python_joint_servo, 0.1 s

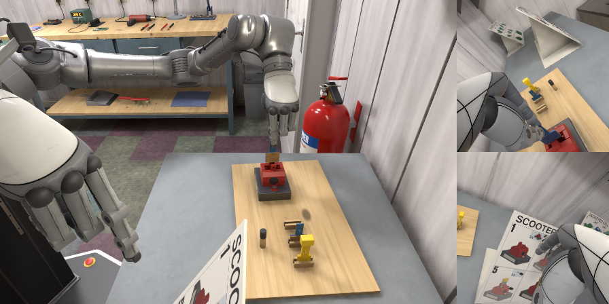R joints 97 50 -59 93 -108 92 -118, 634 -66 279, 0 0 -100, 100 0 0, 74, tips 9 -10 133, 17 112 134, 7 47 80, -11 44 71. L joints 47 63 -17 95 94 -81 -24, 676 361 145, 5 -8 -100, -55 83 -10, 0, tips 17 -42 134, 18 -54 135, 7 -48 68, -11 -46 60. Torso joints 648. Camera 866 -167 507, -42 70 -58, 88 48 -4
right.servo_j([1.687, 0.871, -1.025, 1.629, -1.877, 1.612, -2.060])
right.gripper.move(0.074)
right.move_thumb(0.009, -0.010, 0.133)
right.move_index(0.017, 0.112, 0.134)
right.move_middle(0.007, 0.047, 0.080)
right.move_ring(-0.011, 0.044, 0.071)
left.servo_j([0.814, 1.095, -0.290, 1.658, 1.646, -1.407, -0.417])
left.gripper.move(0.000)
left.move_thumb(0.017, -0.042, 0.134)
left.move_index(0.018, -0.054, 0.135)
left.move_middle(0.007, -0.048, 0.068)
left.move_ring(-0.011, -0.046, 0.060)
torso.move(0.648)

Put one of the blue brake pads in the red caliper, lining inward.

right.move_ring(-0.010, 0.043, 0.072)
left.servo_j([0.804, 1.091, -0.292, 1.658, 1.641, -1.400, -0.423])
left.move_thumb(0.019, -0.062, 0.126)
left.move_index(0.022, -0.034, 0.126)
left.move_ring(-0.011, -0.045, 0.061)
